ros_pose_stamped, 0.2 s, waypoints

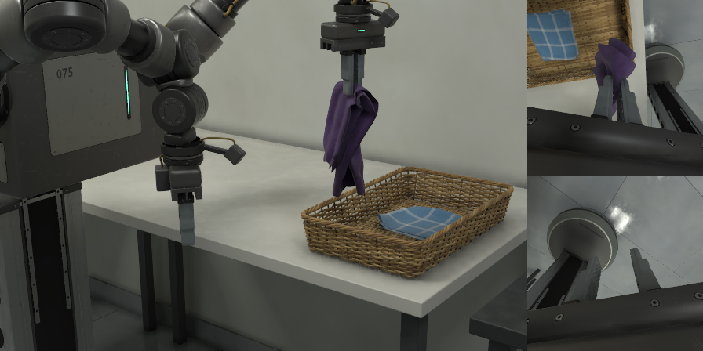R 396 -51 138, 0 0 -100, 73 -68 0, 40. L 485 309 330, 0 0 -100, -41 -91 0, 8. Base. Camera 1237 -916 590, -59 75 -29, 79 61 -2
right_pose: {position: {x: 0.3958, y: -0.0508, z: 0.1382}, orientation: {x: -0.917, y: -0.398, z: -0.001, w: 0.002}}
right_gripper: {position: 0.0404}
left_pose: {position: {x: 0.4846, y: 0.3092, z: 0.3299}, orientation: {x: -0.977, y: 0.211, z: -0.001, w: 0.001}}
left_gripper: {position: 0.0079}
base: {forward: 0.0000, left: 0.0000, turn_left: 0.000}

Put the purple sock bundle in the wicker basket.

right_pose: {position: {x: 0.3972, y: -0.0518, z: 0.1373}, orientation: {x: -0.917, y: -0.398, z: -0.001, w: 0.002}}
left_pose: {position: {x: 0.4861, y: 0.3095, z: 0.3291}, orientation: {x: -0.978, y: 0.208, z: 0.000, w: 0.002}}
left_gripper: {position: 0.0066}
base: {forward: 0.0009, left: 0.0000, turn_left: 0.000}
